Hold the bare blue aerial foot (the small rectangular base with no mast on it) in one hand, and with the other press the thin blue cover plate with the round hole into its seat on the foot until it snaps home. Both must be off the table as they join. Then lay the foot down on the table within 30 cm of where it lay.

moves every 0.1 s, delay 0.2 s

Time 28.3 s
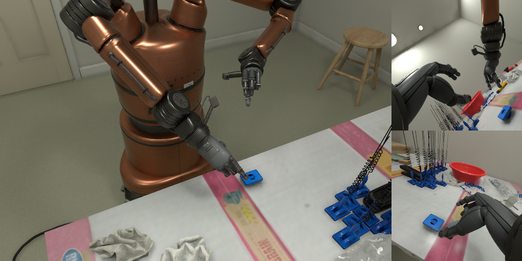C542 R527646383557579521540495409048t513498605i513581606m505537562r492534555e437572435 L539629427493547412512588546050t512492604i520430605m505429605r492466555e584607541

hold
hold
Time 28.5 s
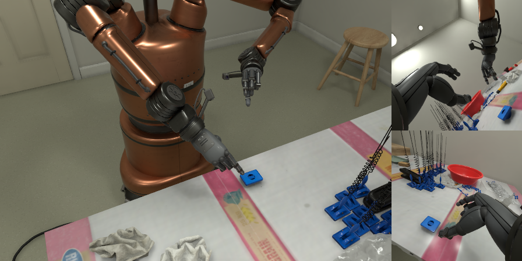C542 R524640382557580521540495409048t513498605i513581606m505537562r492534555e435566436 L539629427493547412512588546050t512492604i520430605m505429605r492466555e584607541

hold
hold
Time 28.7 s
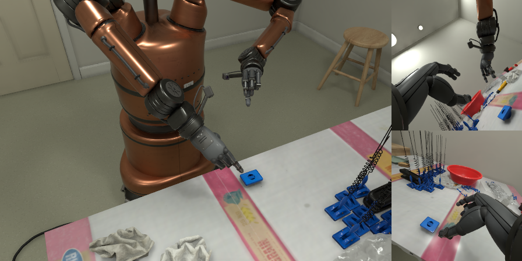C542 R524640382557580521540495409048t513498605i513581606m505537562r492534555e435566436 L539629427493547412512588546050t512492604i520430605m505429605r492466555e584607541

hold
hold
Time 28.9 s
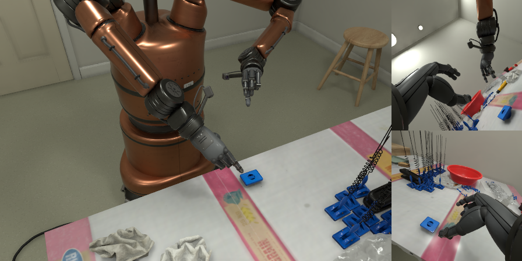C542 R524640382557580521540495409048t513498605i513581606m505537562r492534555e435566436 L539629427493547412512588546050t512492604i520430605m505429605r492466555e584607541

hold
hold
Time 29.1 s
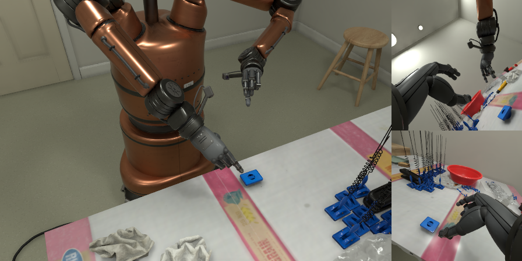C542 R524640382557580521540495409048t513498605i513581606m505537562r492534555e435566436 L539629427493547412512588546050t512492604i520430605m505429605r492466555e584607541

hold
hold
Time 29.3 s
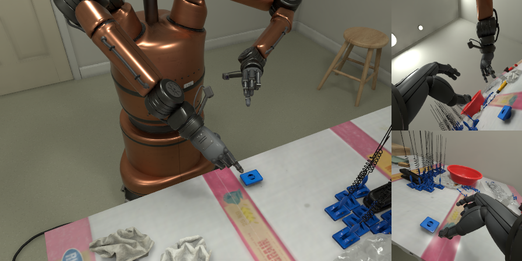C542 R524640382557580521540495409048t513498605i513581606m505537562r492534555e435566436 L539629427493547412512588546050t512492604i520430605m505429605r492466555e584607541

hold
hold
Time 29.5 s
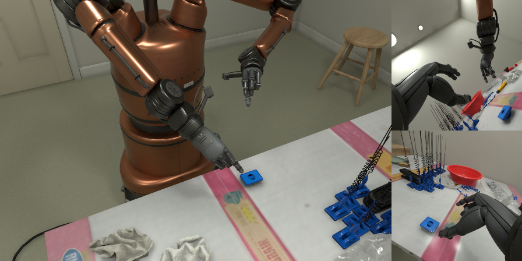C542 R524640382557580521540495409048t513498605i513581606m505537562r492534555e435566436 L539629427493547412512588546050t512492604i520430605m505429605r492466555e584607541

done
